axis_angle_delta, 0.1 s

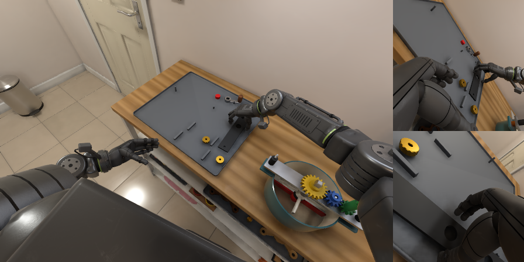R 593 52 24, 2 -1 -100, 18 98 -1, 56, tips 12 5 105, 20 73 105, 6 74 105, -8 33 55, -18 33 50. L 299 265 126, 29 -96 -3, -89 -29 36, 81, tips 13 10 103, 18 -89 104, 3 -90 105, -11 -90 102, -24 -88 86. Base. Camera 119 31 588, 54 24 -81, 41 -91 0

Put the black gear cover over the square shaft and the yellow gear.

right position: 0.0 0.0 -0.9; rotation: -0.13 -0.80 -0.58 0.1; gripper: 5.6; thumb: 0.0 0.0 0.0; index: 0.0 0.0 0.0; middle: 0.0 0.0 0.0; little: 0.0 0.0 -0.1
left position: 0.0 0.0 0.0; rotation: 0.84 -0.54 -0.08 0.1
base: 0.0 0.0 0.0
